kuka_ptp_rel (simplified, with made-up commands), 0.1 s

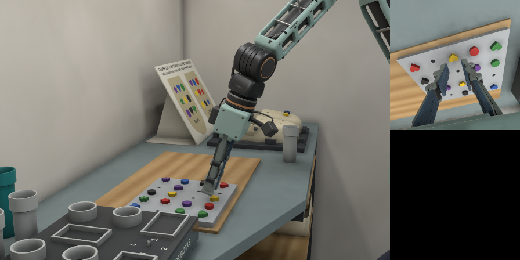R joints -12 26 28 107 -36 40 63, 502 262 61, 32 0 -95, 1 100 0, 30. Torso joints 234. Base. Camera 258 1241 401, 27 -94 -21, -96 -28 0

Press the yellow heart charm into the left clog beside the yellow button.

PTP_REL {A1 -0.46, A2 0.57, A3 -0.55, A4 0.32, A5 -0.68, A6 -0.80, A7 0.73}
